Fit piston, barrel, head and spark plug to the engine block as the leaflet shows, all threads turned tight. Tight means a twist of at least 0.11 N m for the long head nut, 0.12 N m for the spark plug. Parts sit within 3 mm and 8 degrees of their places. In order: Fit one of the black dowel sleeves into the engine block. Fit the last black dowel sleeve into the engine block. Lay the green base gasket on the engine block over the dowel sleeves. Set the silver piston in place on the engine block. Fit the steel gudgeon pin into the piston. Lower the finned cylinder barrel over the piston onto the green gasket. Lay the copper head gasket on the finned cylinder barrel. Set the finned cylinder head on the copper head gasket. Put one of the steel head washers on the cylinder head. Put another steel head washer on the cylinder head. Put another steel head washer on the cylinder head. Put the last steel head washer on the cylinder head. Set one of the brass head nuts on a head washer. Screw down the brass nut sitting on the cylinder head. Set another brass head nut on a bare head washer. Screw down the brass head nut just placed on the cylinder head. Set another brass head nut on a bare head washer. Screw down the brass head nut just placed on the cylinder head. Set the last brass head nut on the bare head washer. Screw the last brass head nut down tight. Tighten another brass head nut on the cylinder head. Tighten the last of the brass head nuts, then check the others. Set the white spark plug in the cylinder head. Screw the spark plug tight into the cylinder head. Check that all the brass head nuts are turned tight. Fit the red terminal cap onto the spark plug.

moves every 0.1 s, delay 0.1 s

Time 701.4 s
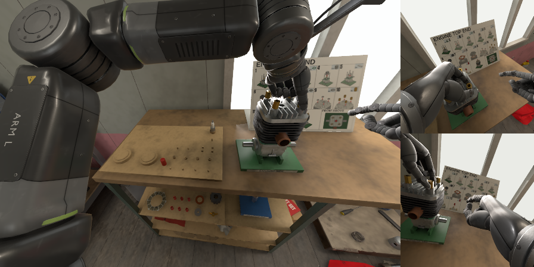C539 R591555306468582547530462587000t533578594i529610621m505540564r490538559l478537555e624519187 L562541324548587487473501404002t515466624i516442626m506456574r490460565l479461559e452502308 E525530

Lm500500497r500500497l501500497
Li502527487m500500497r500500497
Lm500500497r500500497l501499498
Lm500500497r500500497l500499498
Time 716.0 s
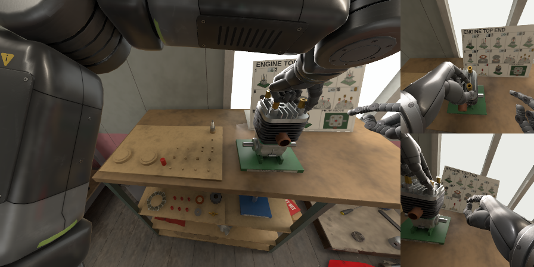C539 R591555306468582547530462587000t533578594i529610621m505540564r490538559l478537555e624519187 L561540324548587513526500403009t515470625i516435625m507456574r490460566l478461560e466493296 E525530

Lt500495499i500504500
Lt500500499i500504500
Li500504500
Li501505500
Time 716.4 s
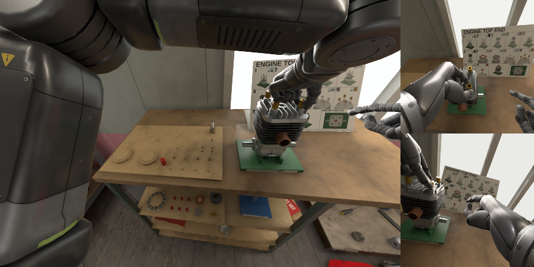C539 R591555306468582547530462587000t533578594i529610621m505540564r490538559l478537555e624519187 L561540324548587513526500403004t515467624i516440625m507456574r490460566l478461560e466493297 E525530

Lt501494499i501505499
Lt502482495i503514494m500500497r500500498l501499498
Lt503473490i504522489r500500497
Lt503472489i504524488m500500497l501500497
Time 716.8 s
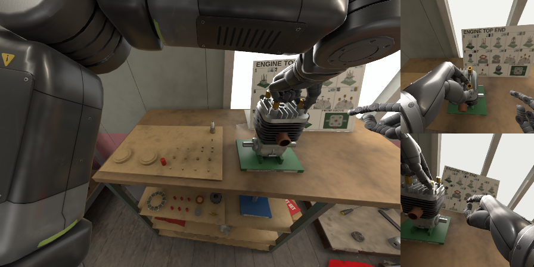C539 R591555306468582547530462587000t533578594i529610621m505540564r490538559l478537555e624519187 L561540324548587513526500403001t515466624i517443625m507456572r490460564l479461558e466493297 E525530

Li504525488m500500497r500500497l501500497
Lm500500497r500500497
Lm500500497r500500497l500500498
L498498500500502500500m500500497r500499497l500500498
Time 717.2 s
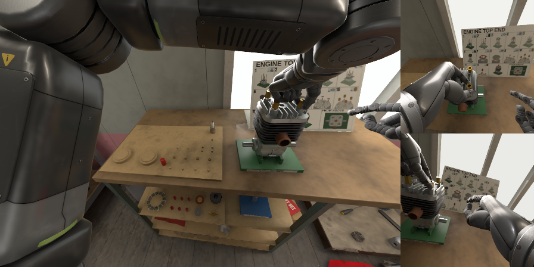C539 R591555306468582547530462587000t533578594i529610621m505540564r490538559l478537555e624519187 L561540324548587513526500403001t515466624i516443625m507456569r490460561l479461555e465493297 E525530

L498498500500506500500
L498498501500510500500t504473488m500500497r500499497l500499498
L498498501500514500500
L498498501500517499500m500500497r500499498l500499498
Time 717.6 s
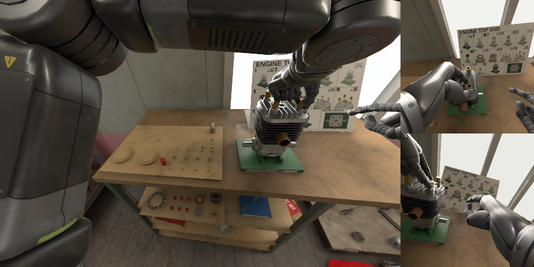C539 R591555306468582547530462587000t533578594i529610621m505540564r490538559l478537555e624519187 L561540324549587508516500401001t515465624i516443625m507456566r490459558l479460553e463494298 E525530

L498498502500517499500
L498498501500515499500
L499498501501511500500m500499499r500499499l500499499
L499498500500507500500e494502503
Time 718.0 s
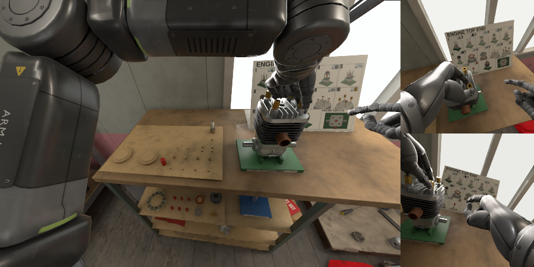C539 R591555306468582547530462587000t533578594i529610621m505540564r490538559l478537555e624519187 L561540324550587497495500400001t518466624i516443625m507456563r490458556l478459551e457498303 E525530

L499498500500503500500
hold
hold
hold
L499498500500504500500
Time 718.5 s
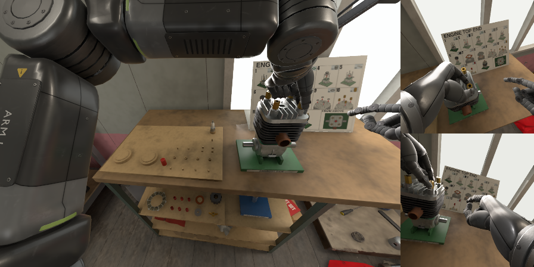C539 R591555306468582547530462587000t533578594i529610621m505540564r490538559l478537555e624519187 L562541324550587496491500400002t518466624i516443625m507455563r490458556l478458551e455498304 E525530

L499498500500507500500t499472488r499499500
L499498501500510499500
L499498501500511499500
L499498501500511500500
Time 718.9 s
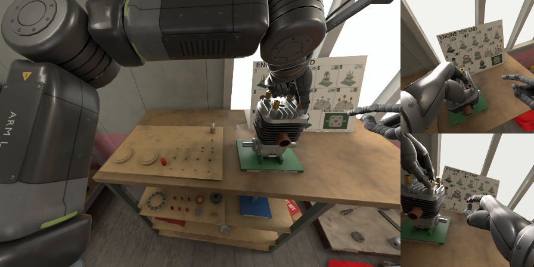C539 R591555306468582547530462587000t533578594i529610621m505540564r490538559l478537555e624519187 L562540325549587491481501402002t518466624i516443625m507455563r490457556l478458551e454500306 E525530

L499498500500508500500
L499498500500505500500t497473488
hold
hold
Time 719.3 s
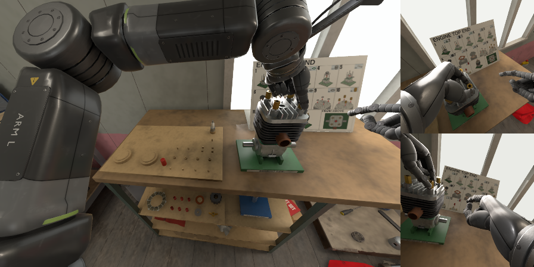C539 R591555306468582547530462587000t533578594i529610621m505540564r490538559l478537555e624519187 L562540325548587487472501404002t519466624i516444625m507455563r490457556l478458551e452503308 E525530

hold
L499498500499503499500
L499498500500506499500t496472488
L499498500500507500500
L499499500500506500500t501474489
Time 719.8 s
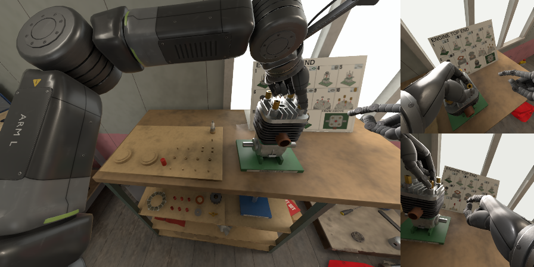C539 R591555306468582547530462587000t533578594i529610621m505540564r490538559l478537555e624519187 L562540325548586485469501405000t517464624i517447623m507455563r490457556l478458551e451504309 E525530

Li504521489
L502504498
Lt508479491i504520490
L503502495500501500500
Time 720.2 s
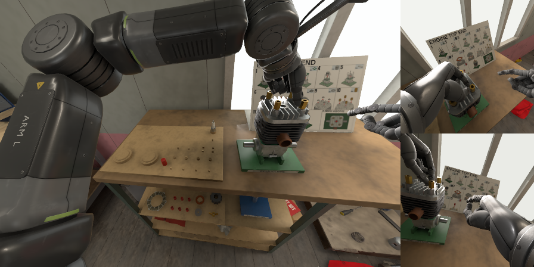C539 R592555306468583547530462587000t533578594i529610621m505540564r490538559l478537555e625519187 L561540326547586482464501407000t510457621i517451622m507455563r489457556l478458550e450506310 E525530

hold
L503501495t508484493
Lt509485493
Lt506505505i498490504m499502512r501503510l501503509
